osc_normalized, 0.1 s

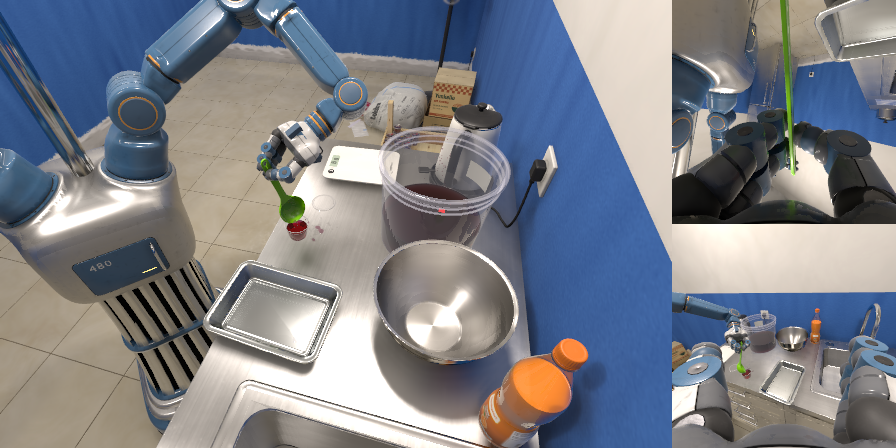R 386 -55 477, 40 92 -7, 91 -40 -12, 115, tips 0 -72 116, 15 70 117, -15 70 117. L 319 368 243, 0 -90 -44, 97 10 -22, 0, tips 0 18 113, 15 -2 117, -16 -1 115. Camera 926 195 701, -62 33 -72, 49 87 -2

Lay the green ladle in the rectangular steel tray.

[0.000, 0.000, 0.000, 0.000, 0.000, 0.000, -1.00, 0.000, 0.000, 0.000, 0.000, 0.000, 0.000, 0.000, 0.000, 0.000, 0.011, 0.003, -0.002, -0.004, 0.019, -0.004, 1.00, 0.000, 0.000, 0.000, 0.000, 0.000, 0.000, 0.000, 0.000, 0.000]
